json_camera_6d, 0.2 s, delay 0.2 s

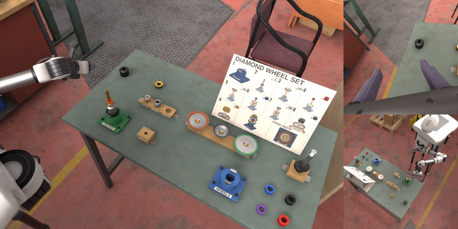R -367 -202 1101, 4 -22 98, 100 5 -3, 74. Base. Camera 1007, 0 -61 -79
{"arm": {"position": [-0.367, -0.202, 1.101], "rotation": [0.043, -0.975, -0.217, 0.998, 0.050, -0.031], "gripper": 0.074}, "base": [0.000, 0.000, 0.000]}

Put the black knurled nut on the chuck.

{"arm": {"position": [-0.367, -0.202, 1.102], "rotation": [0.043, -0.975, -0.217, 0.998, 0.051, -0.030], "gripper": 0.074}, "base": [0.007, 0.075, -0.001]}
